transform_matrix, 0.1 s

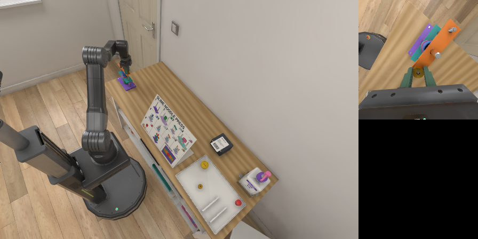R 499 495 951, 0 0 -100, 75 66 0, 27. Base. Camera 73 -548 1928, 42 38 -83, 78 -61 11
matrix: -0.656 0.755 0.000 0.499 0.755 0.656 0.000 0.495 0.000 0.000 -1.000 0.951; gripper: 0.027
base: 0.000 0.000 0.000

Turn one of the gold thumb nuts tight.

matrix: -0.225 0.974 -0.001 0.498 0.974 0.225 -0.001 0.496 -0.001 -0.001 -1.000 0.951; gripper: 0.020
